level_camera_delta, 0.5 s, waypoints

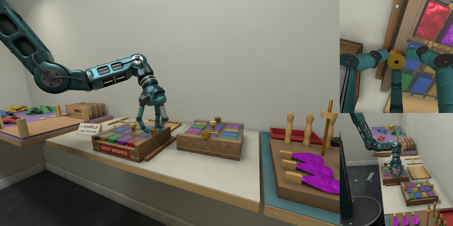R -64 177 561, -1 100 0, -75 -1 66, 33, tips 0 -23 152, 22 13 152, -22 13 152. Base. Camera 261, -1 21 98, 100 4 0

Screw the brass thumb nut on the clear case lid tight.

R500500500500465499492t500502500i496498500m506497499 B500500500
